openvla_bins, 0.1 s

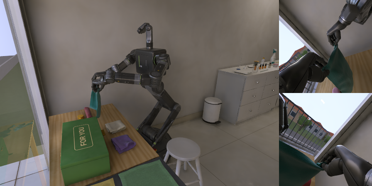R -384 -78 1444, -47 85 22, -86 -39 -32, 0, tips 15 43 122, 24 56 126, 4 55 125, -13 49 122, -27 52 109. L -315 -18 1284, -28 79 55, 73 54 -41, 0, tips 18 -44 123, 22 -58 126, 4 -53 124, -13 -51 122, -27 -53 110. Base. Camera 1419, -1 -94 -35

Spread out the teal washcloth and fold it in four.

125 130 128 127 129 128 0 128 128 128 128 128 128 128 128 128 128 128 128 128 128 128 126 130 128 127 127 128 0 128 128 128 128 128 128 128 128 128 128 128 128 128 128 128 128 128 128
